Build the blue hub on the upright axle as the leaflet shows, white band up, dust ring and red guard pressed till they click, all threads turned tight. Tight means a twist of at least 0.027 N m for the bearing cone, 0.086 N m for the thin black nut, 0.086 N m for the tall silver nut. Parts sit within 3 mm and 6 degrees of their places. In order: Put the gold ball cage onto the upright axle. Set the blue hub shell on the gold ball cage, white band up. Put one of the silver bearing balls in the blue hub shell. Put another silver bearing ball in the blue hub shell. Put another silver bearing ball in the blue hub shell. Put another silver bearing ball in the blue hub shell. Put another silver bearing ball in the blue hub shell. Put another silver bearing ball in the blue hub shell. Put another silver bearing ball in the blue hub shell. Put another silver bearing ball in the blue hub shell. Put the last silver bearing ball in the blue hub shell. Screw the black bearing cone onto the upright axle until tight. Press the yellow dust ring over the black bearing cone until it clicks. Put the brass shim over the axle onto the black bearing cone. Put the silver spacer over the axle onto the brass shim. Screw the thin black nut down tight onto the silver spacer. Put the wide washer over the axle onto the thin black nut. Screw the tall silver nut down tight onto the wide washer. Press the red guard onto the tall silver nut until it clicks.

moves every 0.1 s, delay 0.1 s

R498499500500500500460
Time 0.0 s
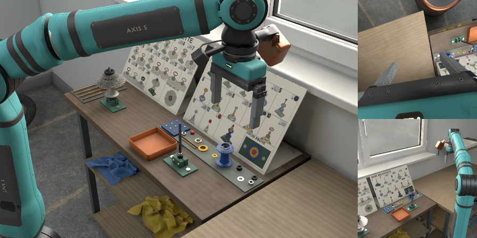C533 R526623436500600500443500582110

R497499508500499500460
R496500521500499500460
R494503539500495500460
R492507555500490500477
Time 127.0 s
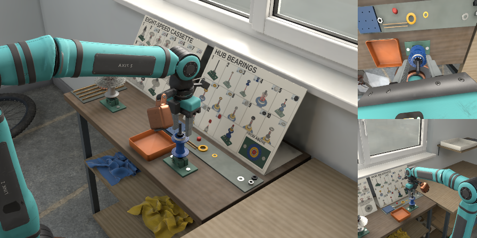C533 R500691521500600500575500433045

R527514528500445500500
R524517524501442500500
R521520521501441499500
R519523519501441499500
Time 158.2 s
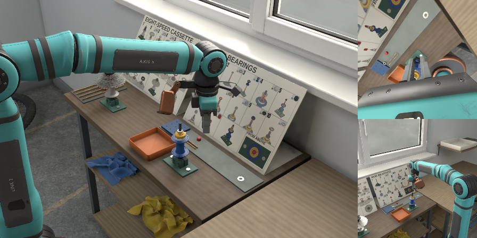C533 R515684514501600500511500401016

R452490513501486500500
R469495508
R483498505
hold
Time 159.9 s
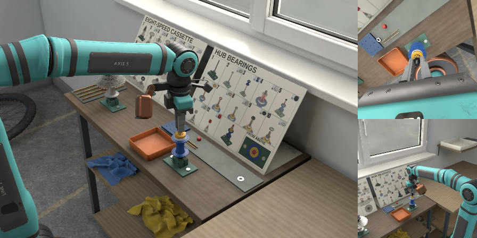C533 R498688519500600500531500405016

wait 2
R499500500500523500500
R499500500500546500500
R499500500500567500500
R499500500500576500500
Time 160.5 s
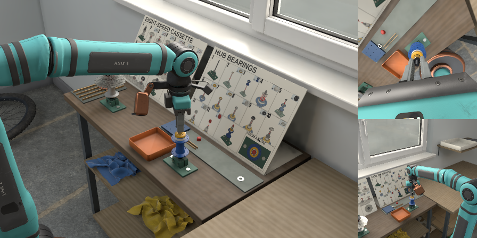C533 R498688519500600500507500400016

R499499500500579500500
R499499500500580500500
R499499500501581500500
R499499500501581500500
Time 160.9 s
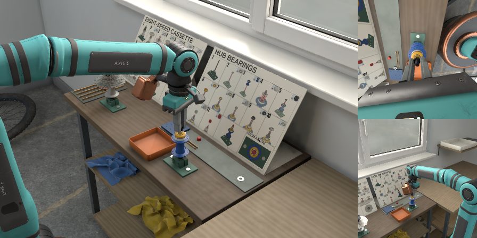C533 R498688519500600500432500426016

R499499500501580500500
R499499500501580500500
R499499500501580500500
R499499500500580500500
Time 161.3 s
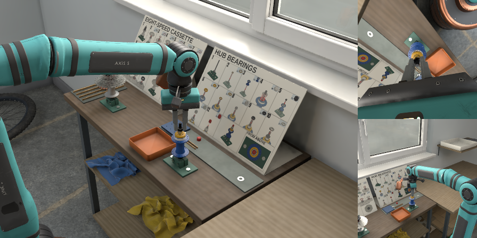C533 R498688519500600500400500501016

R499499500500580500500
R499499500500580500500
R499499500500580499500
R498499500500580500500
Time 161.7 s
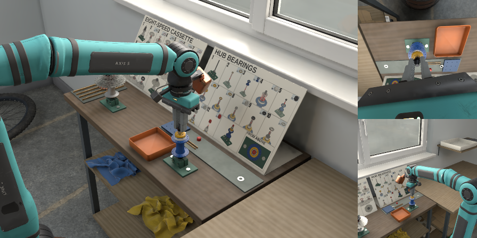C533 R498688519500600500433500575016

R498499500500580500500
R498499500500580500500
R498499500500580500500
R498499500500580500500
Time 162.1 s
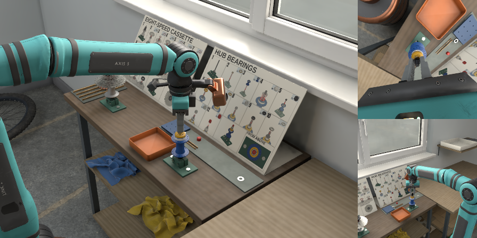C533 R498688519500600500510500599016

R498499500500580500500
R498499500500580500500
R498499501500580500500
R498499501500580501500
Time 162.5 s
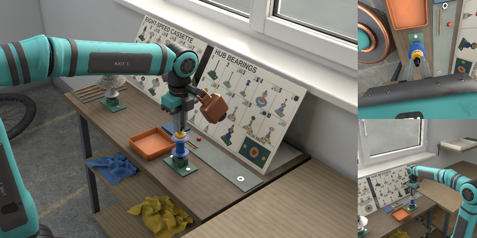C533 R498688519501600500580499559016

R498499501500580501500
R499499501501580501500
R499499501501580500500
R499499501501576500500
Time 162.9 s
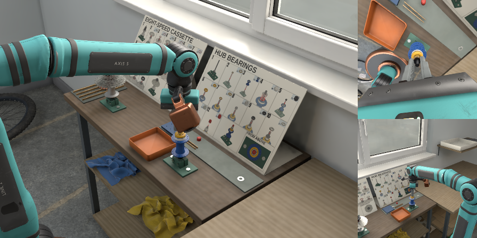C533 R498688519500600500598500480016

R499499501501557500500
hold
R499499501501515500500
hold
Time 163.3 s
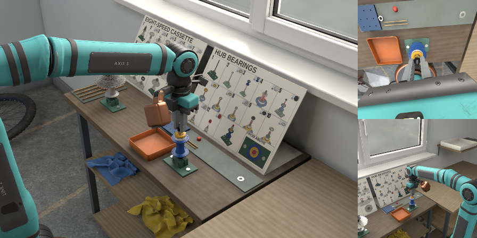C533 R498688519500600500571499430016

hold
hold
hold
R499499501500499500510
R499499501500499500508
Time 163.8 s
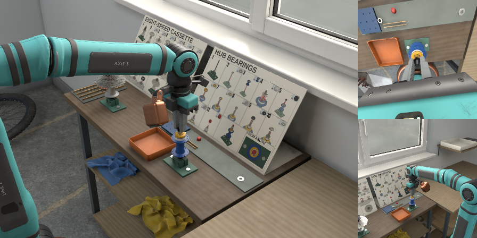C533 R498688519500600500569500427016

hold
hold
R499499499501496500500
R499499499501478500500
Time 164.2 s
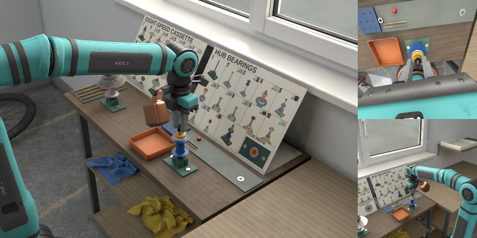C533 R498688519500600500569500428024

R499499499500456500500
R499499499500437500500
R500499500500427500500
R500499500500424500500
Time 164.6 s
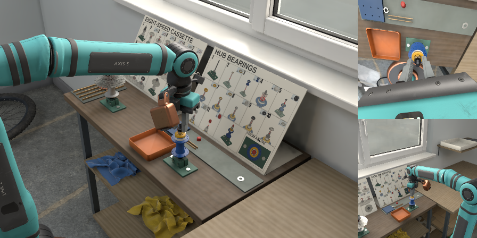C533 R498688519500600500589500454024

R500499500500423500500
R499498499500423499500
R499498499500423499500
R499498499500423499500
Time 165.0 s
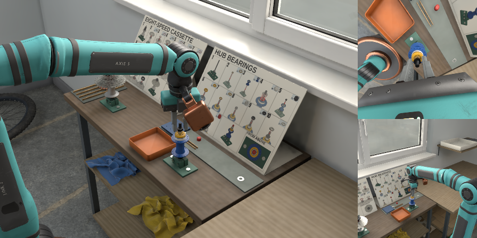C533 R498688519499600500595501531024

R499499500500423499500
R499499500500422500500
R499499500500422500500
R499499499500422500500
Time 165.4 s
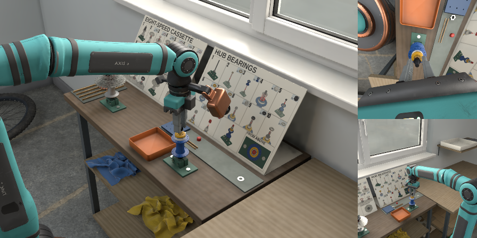C533 R498688519500600500543500590024

R499499499501423500500
R499499499501423500500
R499499499501423500500
R499499500500423500500
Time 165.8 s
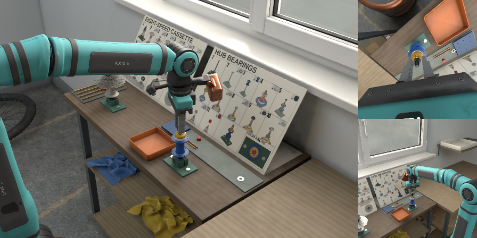C533 R498688519500600500465500594024

R499499500500423500500
R499499500500423500500
R500499500500422500500
R500499499500422500500
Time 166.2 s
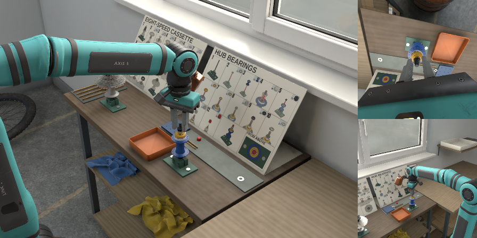C533 R498688519500600500408500540024

R500499499500422500500
R499499499500423500500
R499499500500423500500
R499499500500423500500
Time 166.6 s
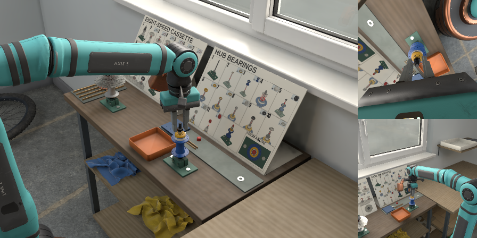C533 R498688519501600500408501461024

R499499500499426500500
R499499499499445500500
R499499499499467500500
hold
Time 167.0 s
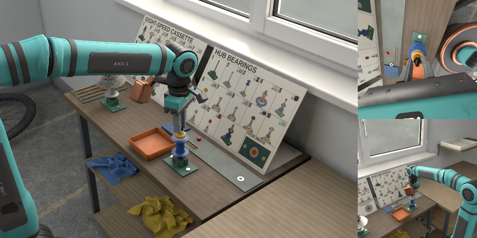C533 R498688519501600500461501408024

hold
hold
hold
R500499500500500500476
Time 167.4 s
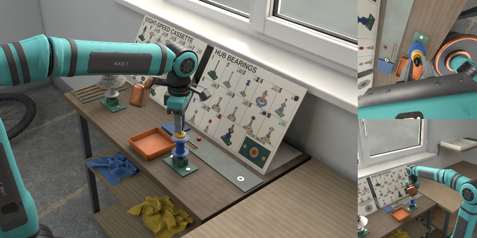C533 R498688519500600500472500404024

hold
hold
hold
R499499500500504500500
R499499500500522500500
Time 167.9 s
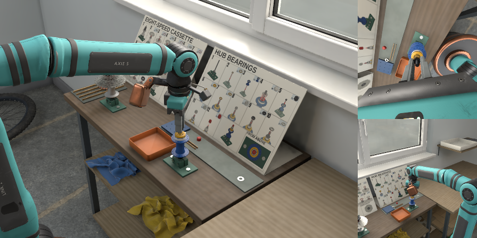C533 R498688519500600500472500404016

R499499500500544500500
R499499500501563500500
R499499500501573500500
R499499500501576500500
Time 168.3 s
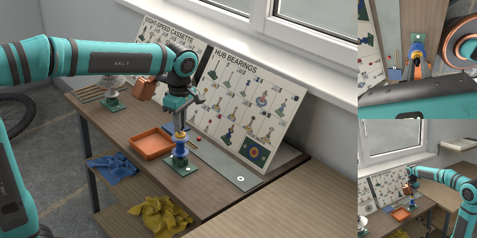C533 R498688519500600500435500424016

R499499500501577500500
R499499500501577500500
R499499500501577500500
R499499499500577500500
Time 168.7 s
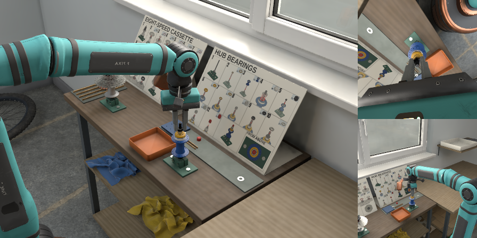C533 R498688519500600500400500494016

R499499499500577500500
R499499499500577500500
R499499500500578499500
R498499500500578499500
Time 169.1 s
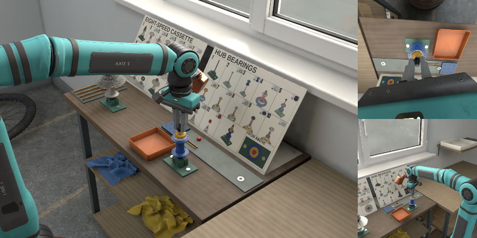C533 R498688519500600500426500567016

R498499500500578500500
R498499500500577500500
R498499500500577500500
R498499500500577500500
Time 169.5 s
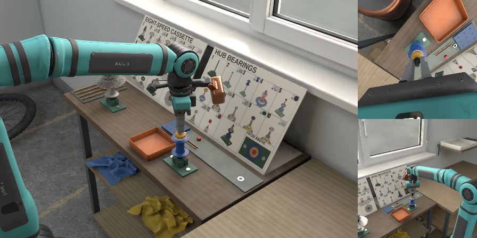C533 R498689519500600500498500600016

R498499500500577500500
R498499500500577500500
R498499500500578500500
R498499501500578501500
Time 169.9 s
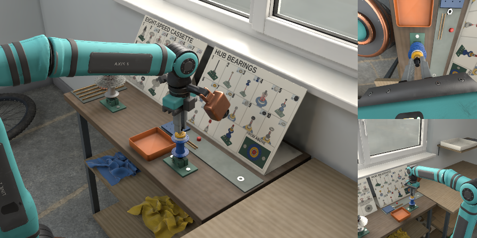C533 R498689519501600500570499571016

R498499501500578501500
R498499501500577501500
R499499501501577500500
R499499501501577500500
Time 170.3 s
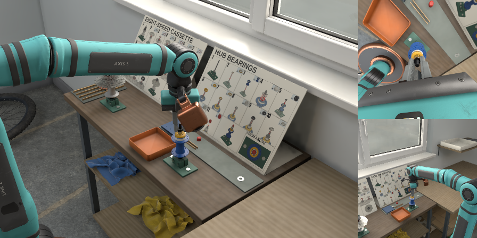C533 R498689519501600500600499498016

R499499501501574500500
R499499501501555500500
R499499501501533500500
hold
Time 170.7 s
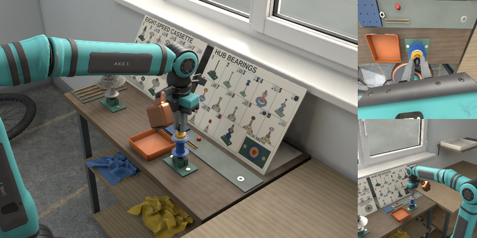C533 R498689519500600500574499433016

hold
hold
hold
R499499501501500500510
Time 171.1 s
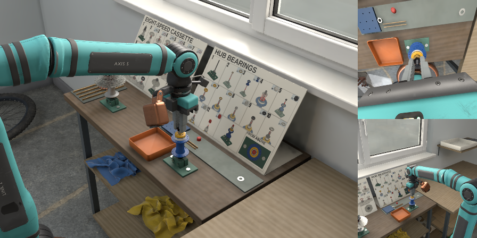C533 R498689519500600500569499428016

R499499501501500500508
hold
hold
R499498499500496500500
R499499499500477500500
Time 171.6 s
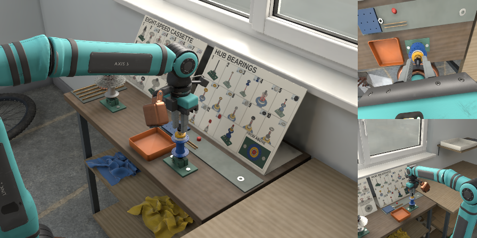C533 R498689519500600500569500428026

R499499499500455500500
R500499500500437500500
R500499500500427500500
R500499500500424500500
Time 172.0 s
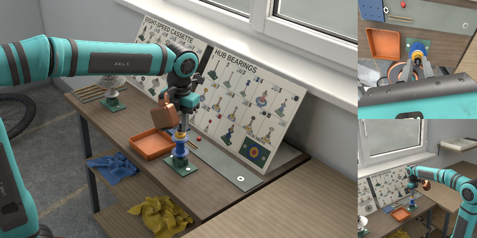C533 R498689519500600500589500454024

R499499499500423499500
R499499499500423499500
R499499499500423499500
R499499500500423499500
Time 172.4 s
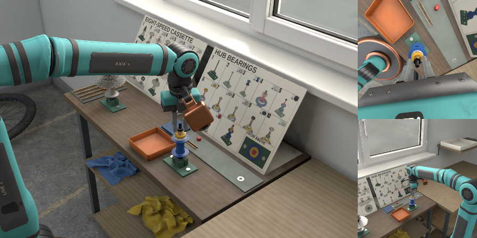C533 R498689519500600500595500531024

R499499500500422499500
R499499500500422500500
R499498499500422500500
R499499499500423500500
